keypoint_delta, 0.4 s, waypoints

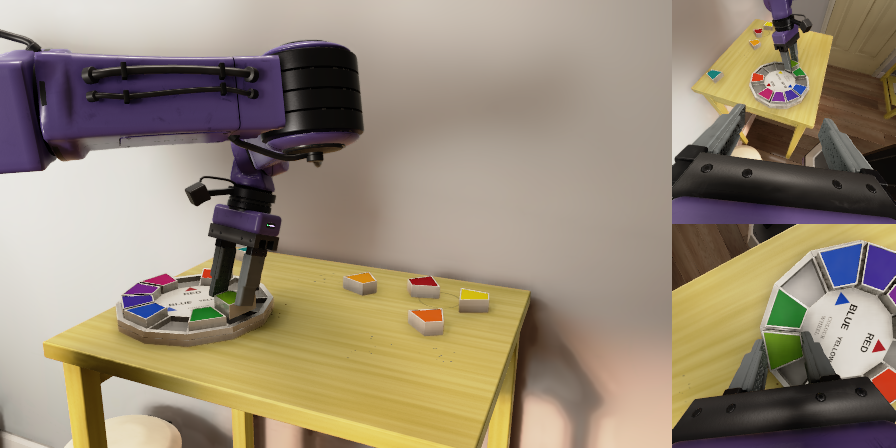R -149 328 811, -20 95 -26, -79 0 61, 44. L -503 132 890, 82 56 -12, -21 10 -97, 94. Camera 382, 0 27 96, 100 0 0

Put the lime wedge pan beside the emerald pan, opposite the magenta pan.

R500512500496499503504499497 L500500500
